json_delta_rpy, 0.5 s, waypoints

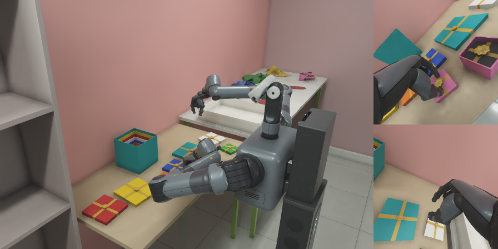R 582 -358 992, 0 0 -100, 94 -35 0, 15, tips 17 24 123, 25 68 124, 6 44 74, -13 40 66. L 451 -100 783, 1 0 -100, -97 25 -1, 16, tips 17 -24 123, 25 -69 125, 6 -44 74, -13 -41 66. Base. Camera -288 1114 1698, 49 -77 -42, -84 -54 1

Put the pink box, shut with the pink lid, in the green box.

{"right": {"position": {"x": 0.0, "y": -0.1, "z": -0.1}, "thumb": {"thumb_x": 0.1, "thumb_y": -0.2, "thumb_z": 0.0}, "index": {"index_x": -0.2, "index_y": -0.2, "index_z": 0.0}, "middle": {"middle_x": 0.0, "middle_y": 0.0, "middle_z": -0.4}, "ring": {"ring_x": 0.0, "ring_y": 0.0, "ring_z": 0.1}}, "left": {"position": {"x": 0.2, "y": 0.1, "z": 0.0}, "grip": 0.07, "thumb": {"thumb_x": 0.0, "thumb_y": -6.2, "thumb_z": 0.0}, "index": {"index_x": -0.2, "index_y": 6.4, "index_z": 0.0}, "middle": {"middle_x": 0.0, "middle_y": 0.0, "middle_z": 0.1}, "ring": {"ring_x": 0.0, "ring_y": 0.0, "ring_z": 0.1}}}
